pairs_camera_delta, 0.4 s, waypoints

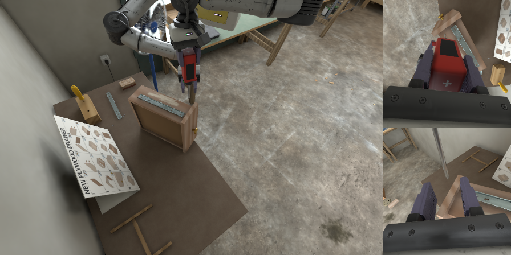R -11 -164 744, 1 93 -36, -100 1 -1, 40. L -10 -219 568, 5 67 74, -96 24 -16, 42. Base. Camera 1700, 5 -53 -85

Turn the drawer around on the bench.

R: position x=+2 y=+0 z=+1 rotation rx=-0.1 ry=+0.1 rz=+0.0 | L: position x=+2 y=-1 z=+0 rotation rx=+0.0 ry=+0.1 rz=+0.0 grip=-10 | base forward=-54 left=+37 turn_left=+9.6
